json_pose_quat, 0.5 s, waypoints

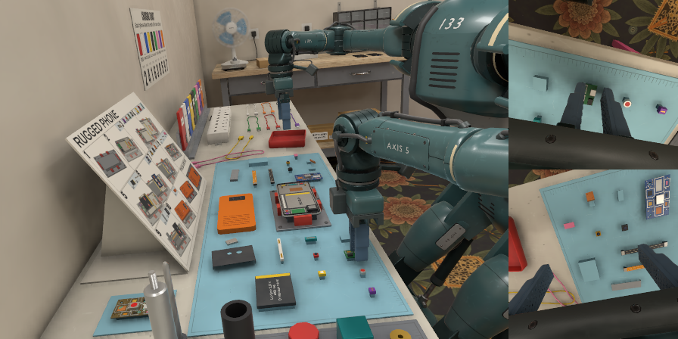R 401 -286 133, 0 0 -100, 0 100 0, 110. L 333 222 22, 0 0 -100, 0 100 0, 22. Base. Camera 497 817 408, 0 -94 -35, -100 3 -9
{"right": {"position": [0.401, -0.286, 0.133], "rotation": [0.000, 0.000, 1.000, 0.000], "gripper": 0.110}, "left": {"position": [0.333, 0.222, 0.022], "rotation": [0.000, -0.001, -1.000, 0.001], "gripper": 0.022}, "base": [0.000, 0.000, 0.000]}

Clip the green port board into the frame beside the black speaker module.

{"left": {"rotation": [0.000, 0.003, -1.000, 0.001], "gripper": 0.008}}
